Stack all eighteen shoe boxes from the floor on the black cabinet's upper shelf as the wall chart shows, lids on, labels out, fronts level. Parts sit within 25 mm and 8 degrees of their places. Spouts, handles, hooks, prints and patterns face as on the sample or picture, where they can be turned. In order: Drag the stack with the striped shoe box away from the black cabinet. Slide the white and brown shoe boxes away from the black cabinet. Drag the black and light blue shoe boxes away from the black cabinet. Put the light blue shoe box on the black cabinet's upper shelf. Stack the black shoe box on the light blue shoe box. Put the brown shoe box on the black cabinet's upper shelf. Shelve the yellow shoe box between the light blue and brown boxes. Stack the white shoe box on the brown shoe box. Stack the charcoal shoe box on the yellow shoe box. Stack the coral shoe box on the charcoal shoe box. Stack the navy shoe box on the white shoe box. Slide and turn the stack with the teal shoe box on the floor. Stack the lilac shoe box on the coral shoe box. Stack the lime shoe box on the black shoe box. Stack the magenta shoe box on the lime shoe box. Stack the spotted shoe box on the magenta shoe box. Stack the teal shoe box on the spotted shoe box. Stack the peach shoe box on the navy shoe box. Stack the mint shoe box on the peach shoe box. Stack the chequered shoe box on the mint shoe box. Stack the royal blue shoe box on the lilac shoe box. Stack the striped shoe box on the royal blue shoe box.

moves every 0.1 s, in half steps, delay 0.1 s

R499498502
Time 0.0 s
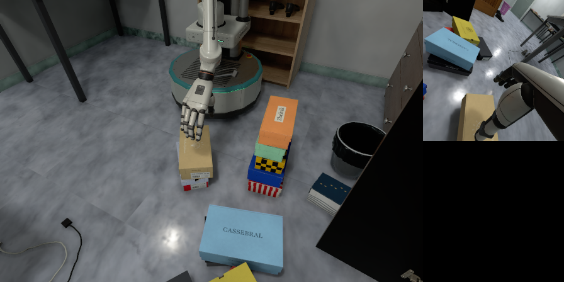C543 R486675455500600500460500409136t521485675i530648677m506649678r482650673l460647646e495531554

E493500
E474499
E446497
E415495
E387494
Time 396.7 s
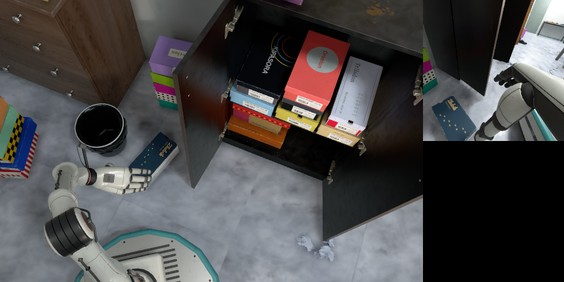C567 R412868368518590539597490478136t521483675i530651676m506651677r482652672l461645647e407738284

R497582544510512492500
R497580542510512492500
R496580540512514489500
R494582540512514489500
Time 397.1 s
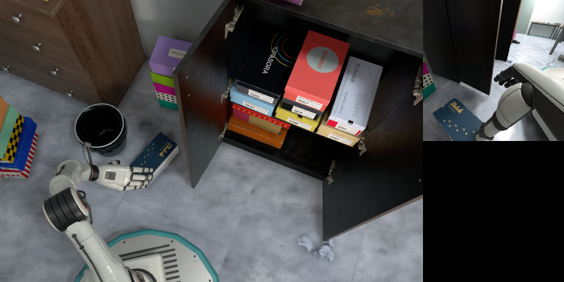C567 R412886378529585543593485467136t521483675i530651676m506651677r482652672l461645647e395754302

R493580536510512490500
R495578536508512490500
R495578534508512490500
R494574530510512490500
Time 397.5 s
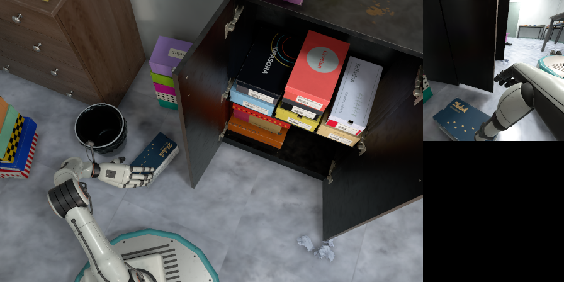C567 R412903386542579544587479456136t521483675i530651676m506651677r482652672l461645647e387776315

R493570526508510490500
R494566522507508492500
R496562517505506495500
R498556509503504497500
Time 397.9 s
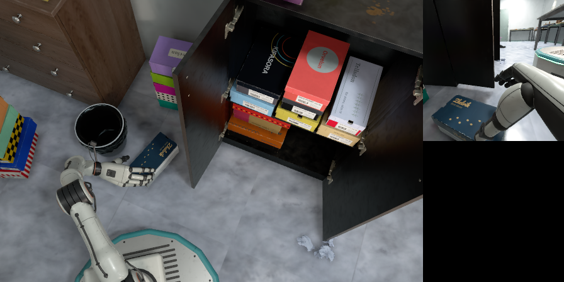C567 R411918392552573544581474447136t521483675i530651676m506651677r482652672l461645647e383800322

R499544504
R500532502502500500500
R500518502
hold
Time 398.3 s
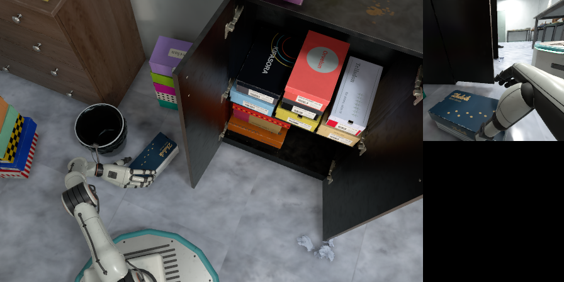C567 R411927393554572544579474445136t521483675i530651676m506651677r482652672l461645647e383813323

R498498500500498502500
hold
R500498500
R502500500
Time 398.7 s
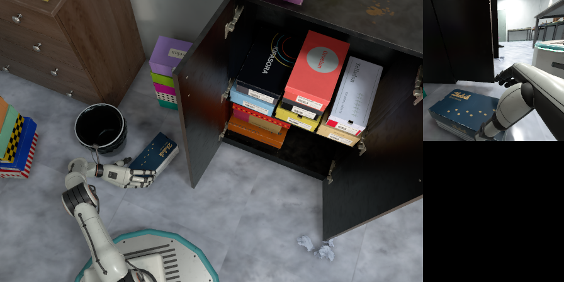C567 R410928393554572545580474446136t521483675i530651676m506651677r482652672l461646647e383814323

R502504502
R500508502
R500510500
R500510498
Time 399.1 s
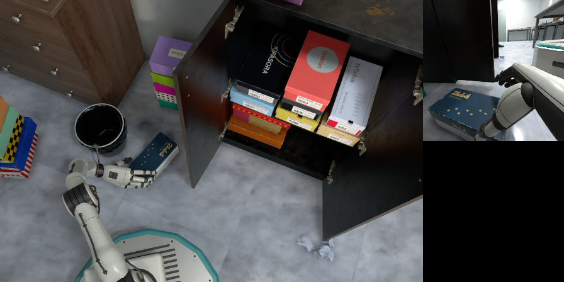C567 R411929393554572544580474446136t521483675i530651676m506651677r482652672l461645647e383815323

R500510500
R500510500
R502510500
R500510500
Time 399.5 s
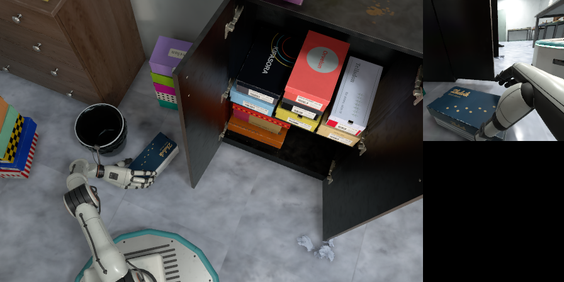C567 R411932393554572544580474446136t521483675i530651676m506651677r482652672l461646647e383818323

R500510500
R500508500
R500508500
R500510500
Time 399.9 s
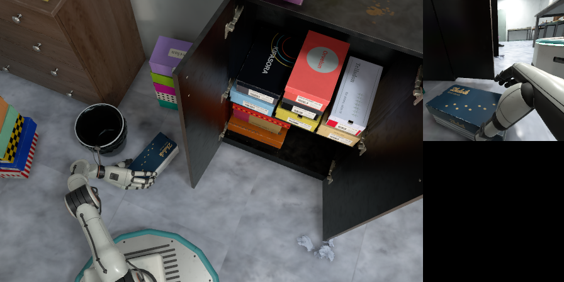C567 R411934393554572545580474446136t521483675i530651676m506651677r482652672l461646647e383820323

R502510498
R502510500
R500510500
R500510500
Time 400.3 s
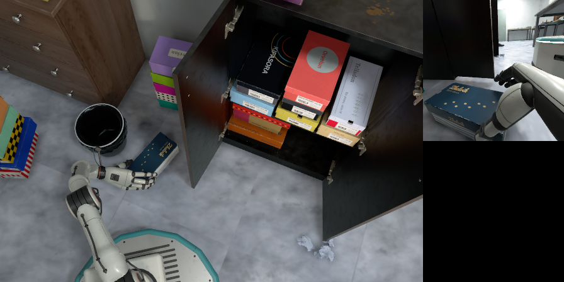C567 R411937393554572544580474446136t521483675i530651676m506651677r482652672l461645647e383823323

R500510500
R500510500
R500510498
R500508500
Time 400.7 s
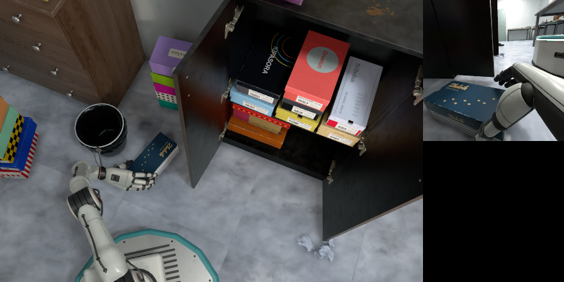C567 R411939393554572544580474446136t522482675i530651676m506651677r482652672l461646647e383826323

R502510500
R502510500t500500499
R500510500
R498510500
